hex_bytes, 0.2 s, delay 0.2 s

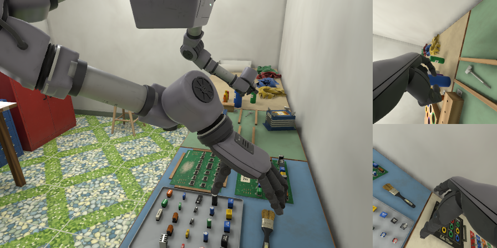R 109 317 384, 0 100 0, 97 0 -24, 96, tips 15 -12 123, 26 105 124, 5 106 125, -16 106 122, -40 102 103. L 331 421 1381, -31 80 51, -72 15 -68, 11, tips 16 -28 108, 22 -64 109, 5 -44 75, -11 -40 66, -27 -38 59. Base. Camera 1316, -1 40 92, 100 2 0

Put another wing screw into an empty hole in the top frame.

800800800800800800000800800800800800800800800800800800800800800800800800800800800800E1C8008008008008008008008008008008008008008008008038177F7
